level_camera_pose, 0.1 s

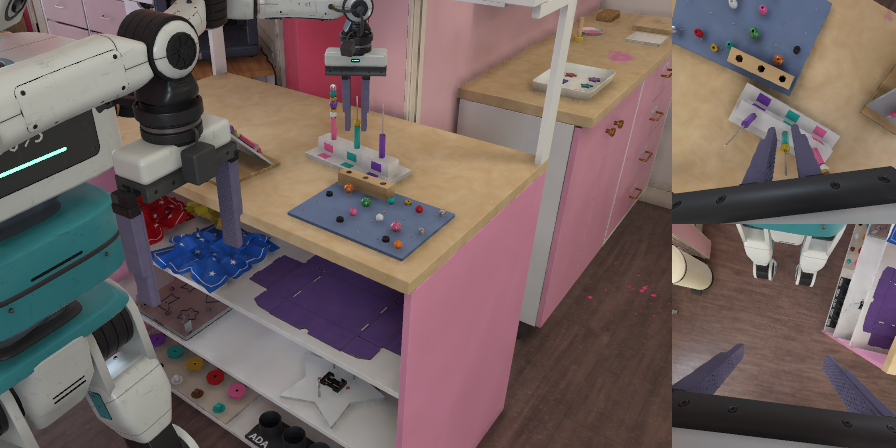R -174 430 613, 0 100 0, 55 0 84, 128. L 38 551 1320, 0 100 0, -100 0 9, 24. Base. Camera 665, -1 52 85, 100 1 0
R456607403500600500555500584128 L509638580500600500400500509024 B500500500

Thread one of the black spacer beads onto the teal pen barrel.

L506640570500600500400500509024
